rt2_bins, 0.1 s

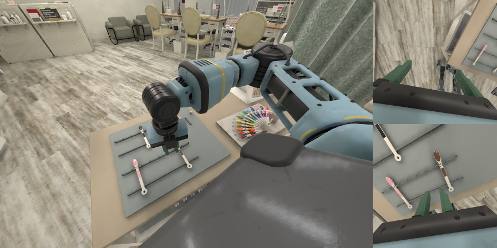R 413 -147 104, -1 -3 -100, -33 -94 3, 24. L 423 287 300, 0 0 -100, 0 -100 0, 110. Base. Head -37 47. Camera 198 -48 485, 54 -41 -73, -61 -79 0

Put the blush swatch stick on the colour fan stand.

0 132 147 126 128 128 135 200 128 128 128 128 128 128 0 128 128 128 128 128
